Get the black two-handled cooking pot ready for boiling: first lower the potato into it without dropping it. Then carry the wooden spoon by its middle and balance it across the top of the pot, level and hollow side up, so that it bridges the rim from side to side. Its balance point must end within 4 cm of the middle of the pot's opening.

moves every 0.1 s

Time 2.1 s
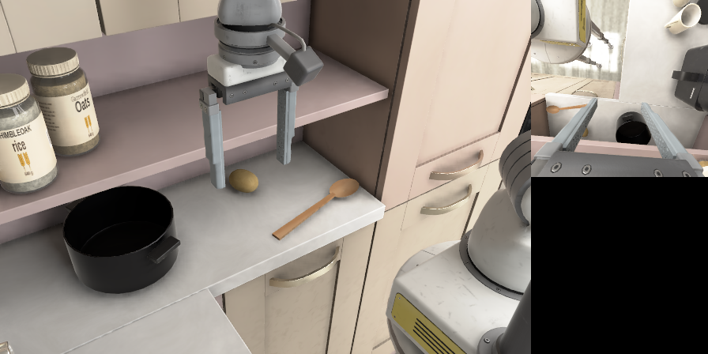C537 R496583362500600500415500447080e578496363

hold
R500501500
R500505500e500505500
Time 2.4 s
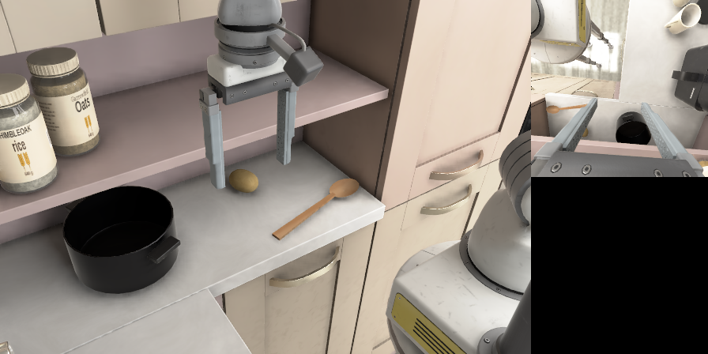C537 R496583362500600500415500447080e578496363

R500510500e500510500
R500515500e500516500
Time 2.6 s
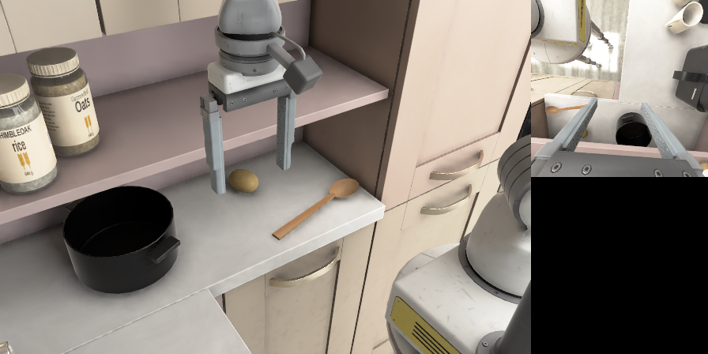C537 R496586362500600500415500447080e578498363

R500519500e500520500
R500524500e500523500
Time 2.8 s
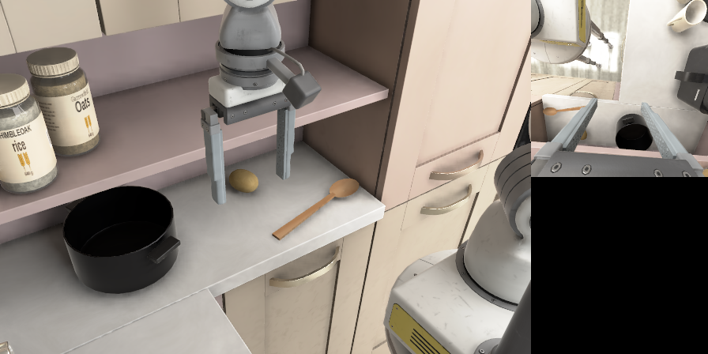C537 R496590362500600500415500447080e578502363

R500528500e499523500
R500527500e499523500
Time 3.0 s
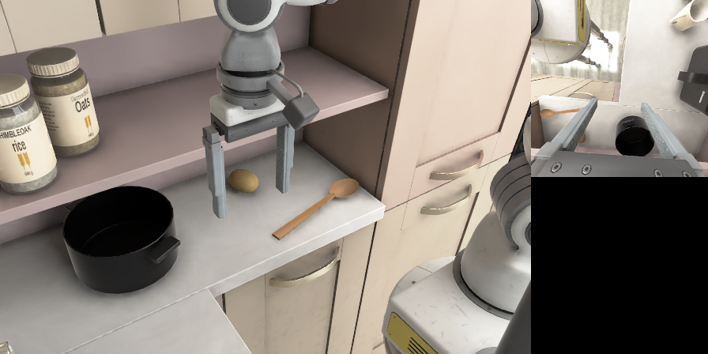C537 R496596362500600500415500447080e578507363

R500526500e499523500
R500523500e500523500
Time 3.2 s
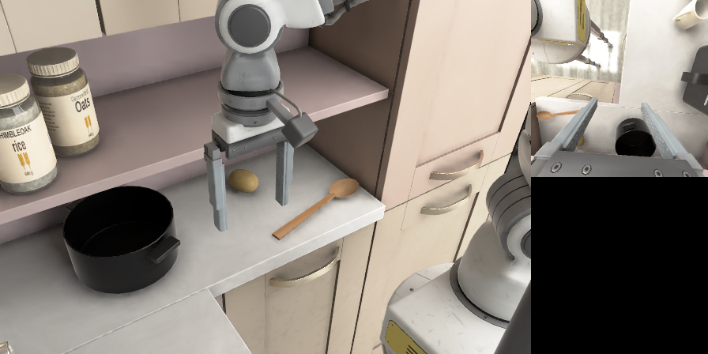C537 R496601362500600500415500447080e578511363

R500523500e500523500
R500521500e501523500
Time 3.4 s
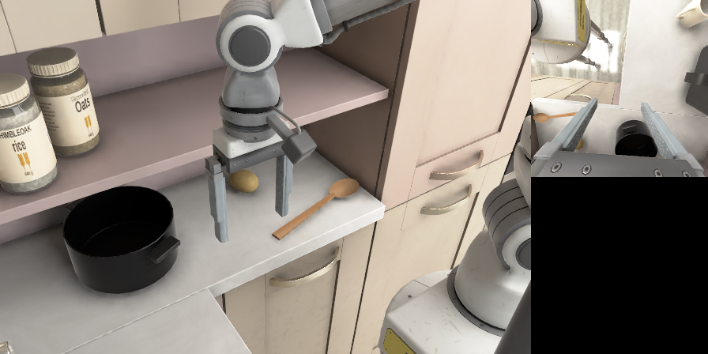C537 R496605362500600500415500447080e578516363

R500522500e500523500
R500523500e500523500
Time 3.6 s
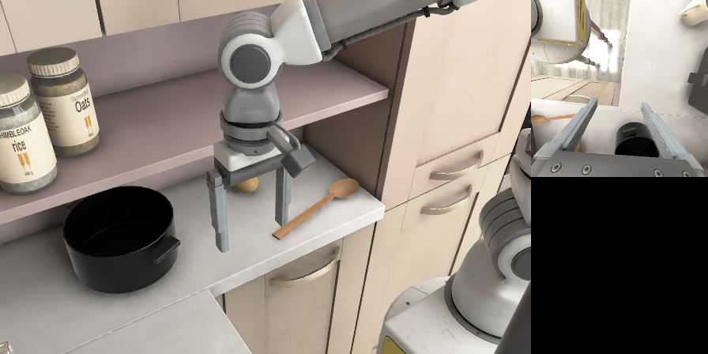C537 R496610362500600500415500447080e578520363

R500522500e500523500
R500523500e500523500
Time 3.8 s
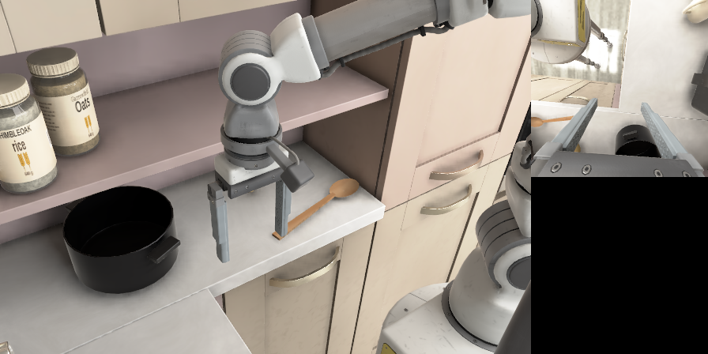C537 R496614362500600500415500447080e578525363

R500523500e500523500
R500522500e500523500
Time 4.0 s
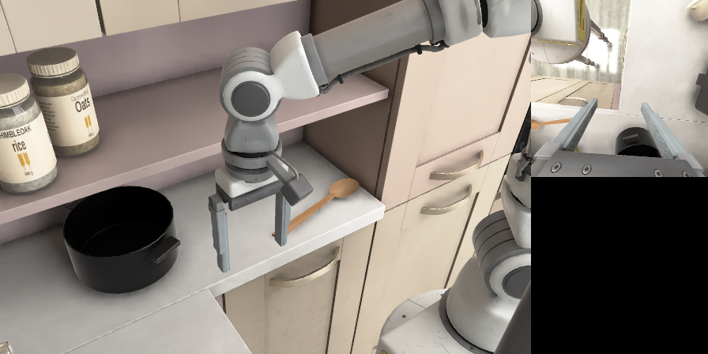C537 R496618362500600500415500447080e578530363

R500522500e500523500
R500523500e500523500
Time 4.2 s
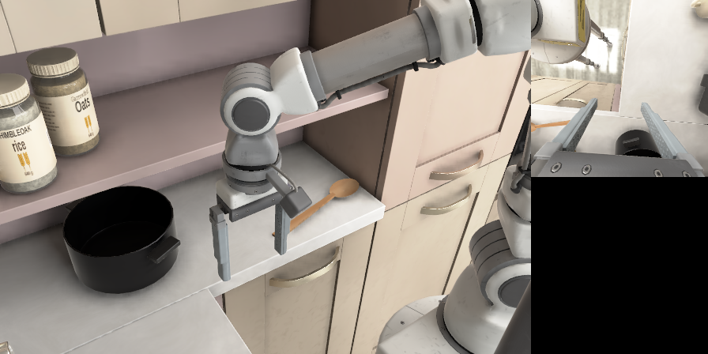C537 R496624362500600500415500447080e578534363

R500523500e500523500
R500522500e500523500
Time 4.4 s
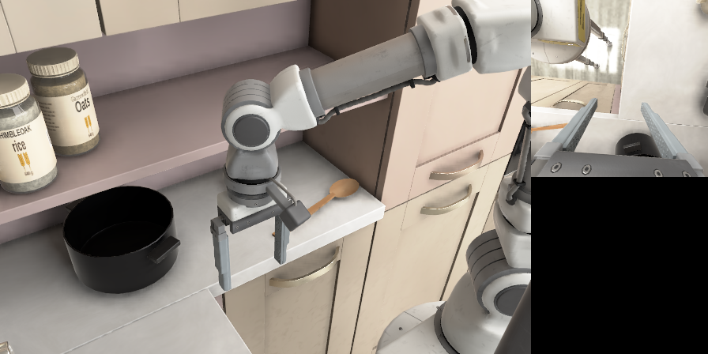C537 R496628362500600500415500447080e578539363

R500522500e500523500
R500523500e500523500
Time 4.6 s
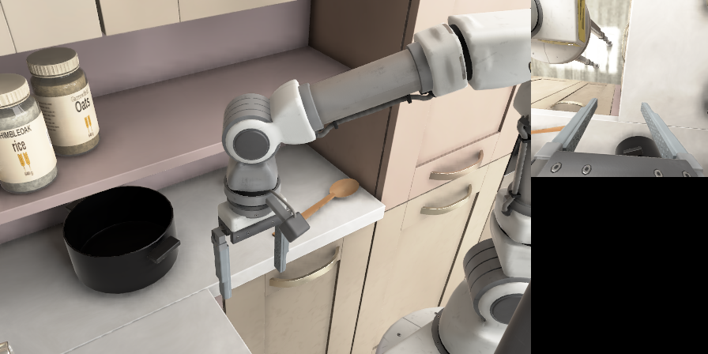C537 R496633362500600500415500447080e578543363

R500523500e500523500
R500523500e500523500
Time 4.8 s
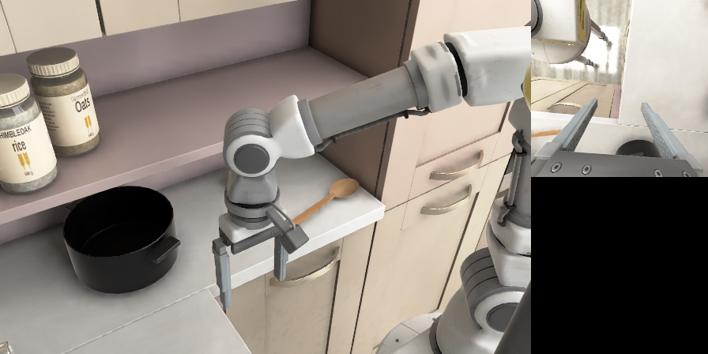C537 R496636362500600500415500447080e578548363

R500522500e500523500
R500520500e501523500
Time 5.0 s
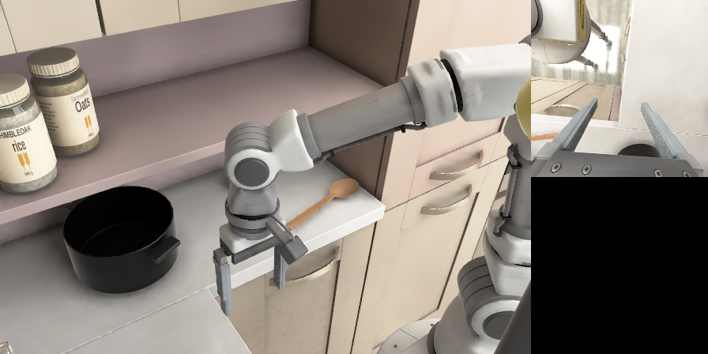C537 R496641362500600500415500447080e578553363

R500516500e502522500
R500511500e501515500
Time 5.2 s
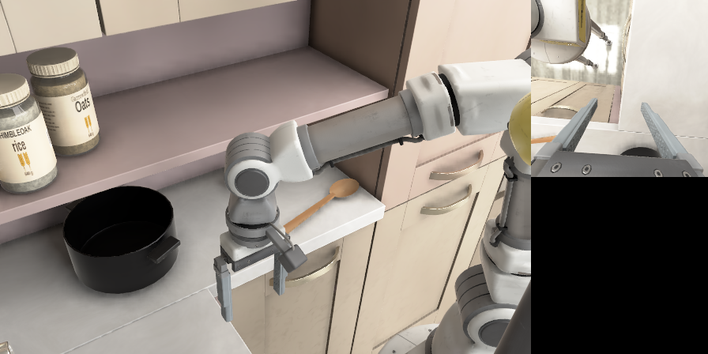C537 R496645362500600500415500447080e578557363

Re500507500
hold
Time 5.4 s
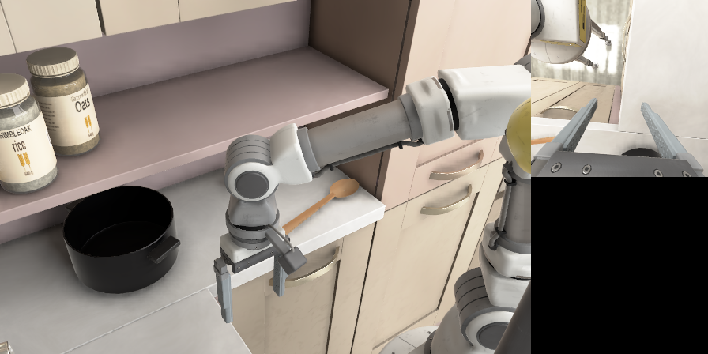C537 R496645362500600500415500447080e578559363

hold
R501502505502496498500
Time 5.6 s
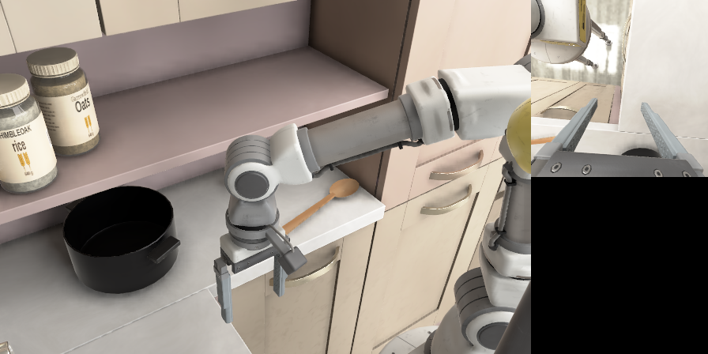C537 R496645362500600500416500446080e578559363

R502503512504490495500
R503504520506484491500
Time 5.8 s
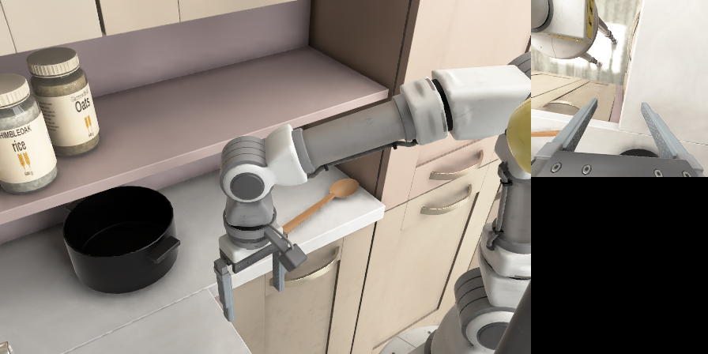C537 R496646364503600502419503442080e577559364

R504505526508479488500
R505507533510474486500
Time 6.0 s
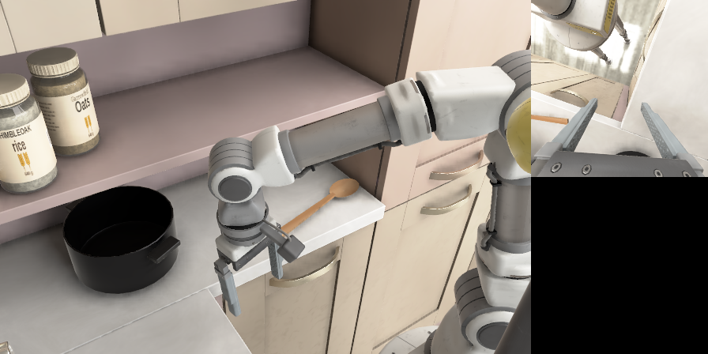C537 R497647370512599510432515429080e573560364

R505507537511471484500
R505507541512469483500
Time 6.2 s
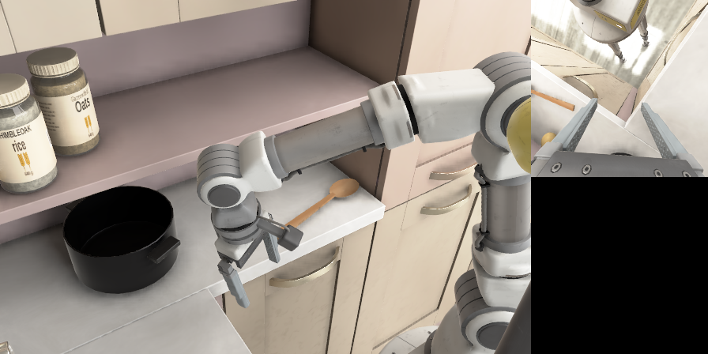C537 R498648378520596521450528418080e568561365

R504506541512468482500
R504505541512468483500
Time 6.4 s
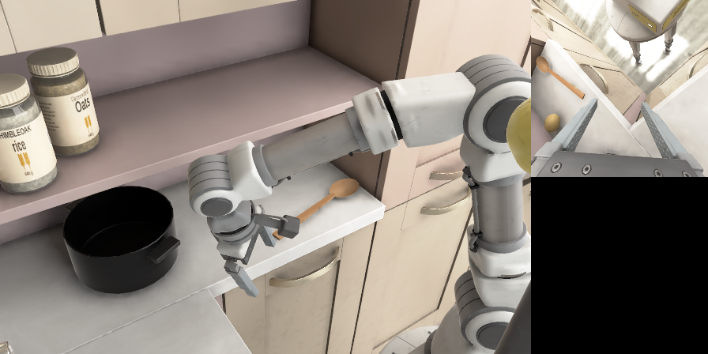C537 R499650386525591533474539412080e564562366

R503506541512468483500
R502506541512469483500
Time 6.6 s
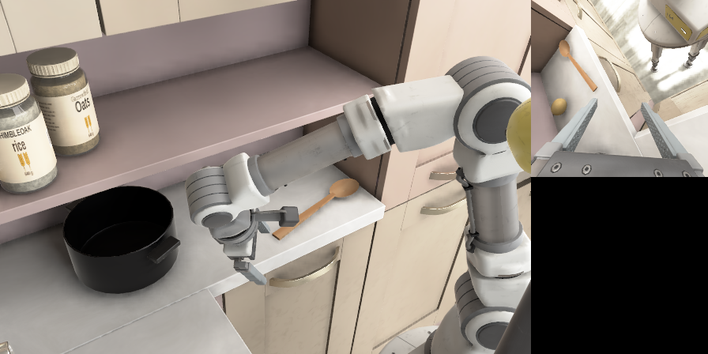C537 R500650392526587543492546412080e562562367

R501506541513468482500
R500505541513468482500
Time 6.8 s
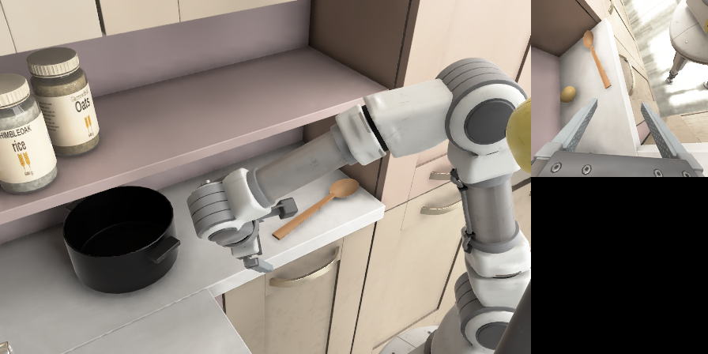C537 R500652403525577559524554419080e560563367

R500504540512468483500
R499505541511469483500
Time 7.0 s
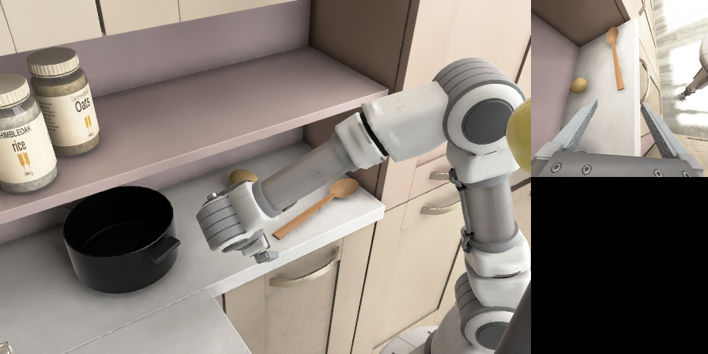C537 R500653409521571567541556428080e560563367

R499504540512468483500
R497505540512468482500
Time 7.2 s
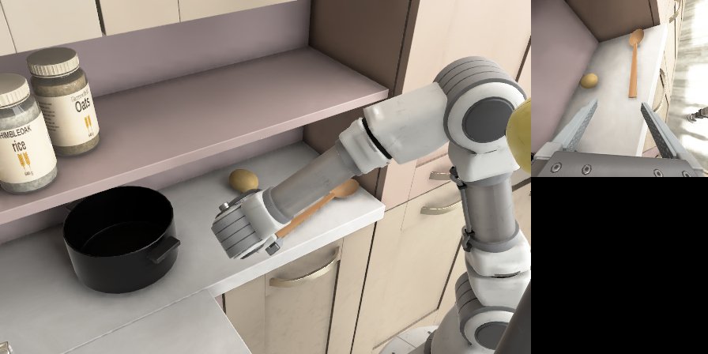C537 R500654419511561578567554448080e560563368

R496505539512468482500
R495506540511468483500
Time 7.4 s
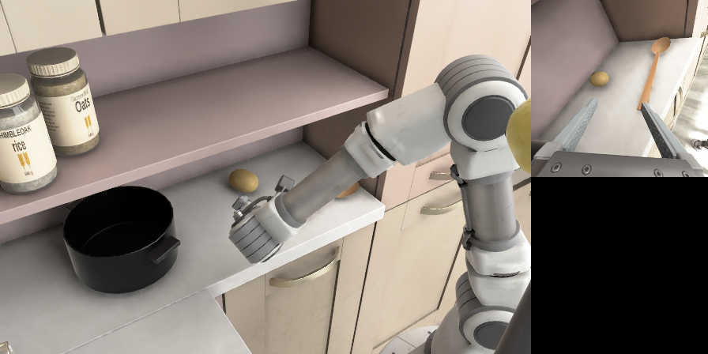C537 R499655427501554584583547469080e561563369

R495505540511468483500
R494505540510468483500
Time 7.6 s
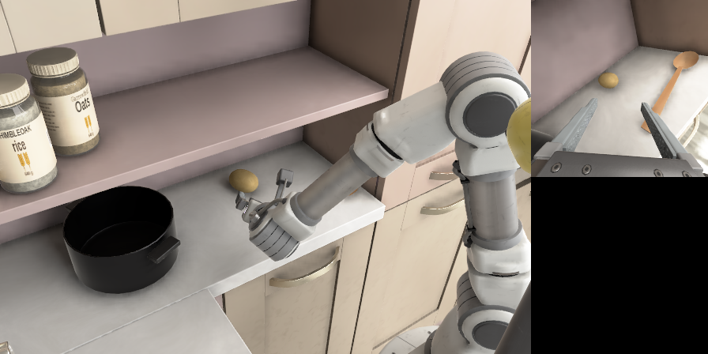C537 R498656435488549587592538491080e562562370

R492506540509468482500
R491506539508470483500
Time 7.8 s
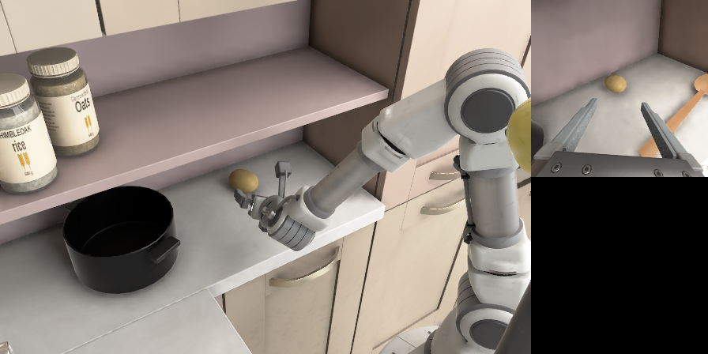C537 R497657443475546585596526514080e564562372

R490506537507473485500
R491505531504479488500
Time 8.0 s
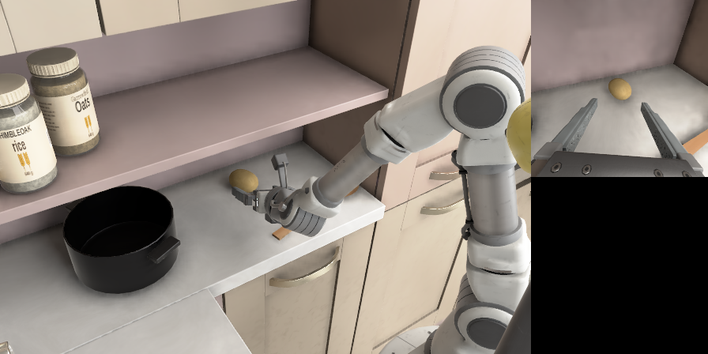C537 R495659450465546582594515531080e564562374

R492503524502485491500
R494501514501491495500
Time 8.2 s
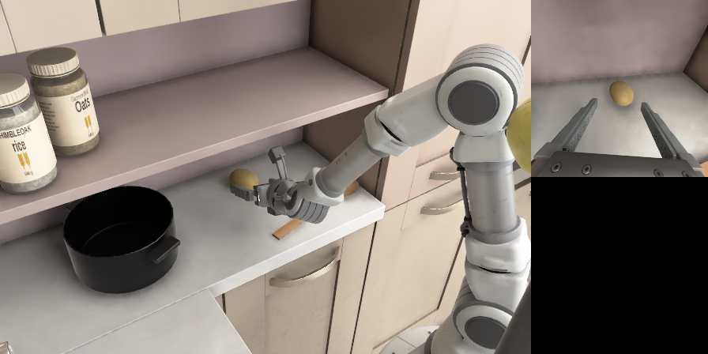C537 R494659455461547579591510540080e564563377

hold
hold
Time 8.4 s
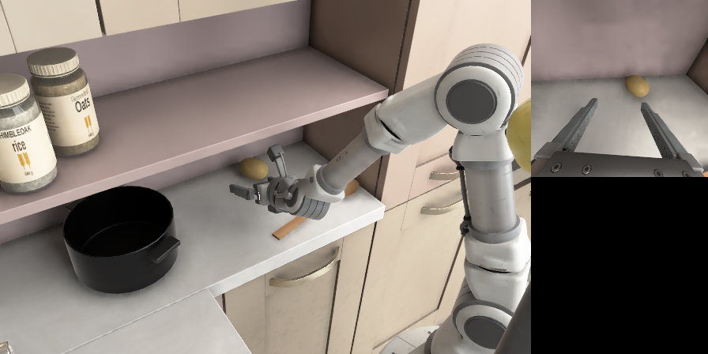C537 R493659455460547578591509541080e564563377

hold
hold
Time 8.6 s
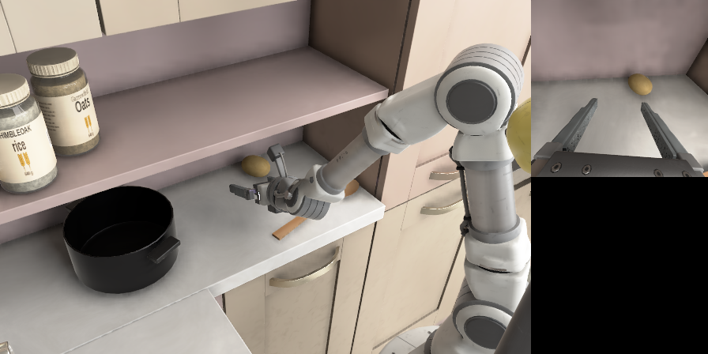C537 R493659455459547578591509541080e564563377

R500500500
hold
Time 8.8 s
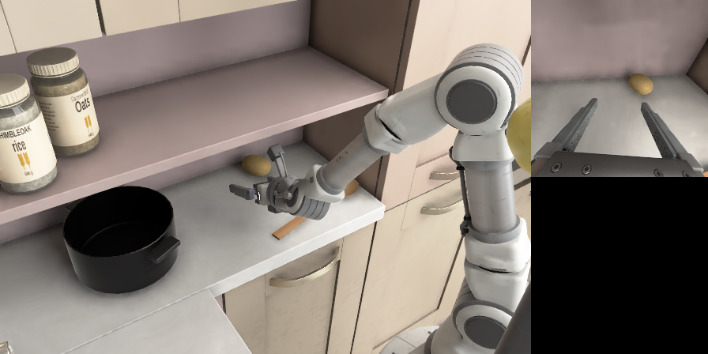C537 R493659455459547578591509541080e564563377

R502500504500500499500
R505500513500501496500
